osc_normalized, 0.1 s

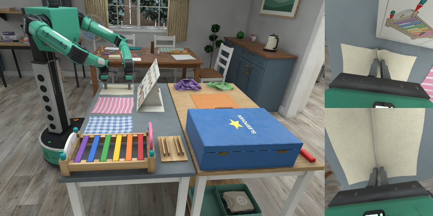R 419 -3 13, 0 0 -100, 32 -95 0, 9. L 606 52 13, 0 0 -100, 31 -95 0, 10. Base. Camera 1206 -1471 688, -18 87 -47, 97 22 4

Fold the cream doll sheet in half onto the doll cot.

[-0.002, 0.004, -0.006, 0.000, 0.000, 0.000, 0.83, 0.000, 0.000, 0.000, 0.000, 0.000, 0.000, 0.84, 0.000, 0.000, 0.000]
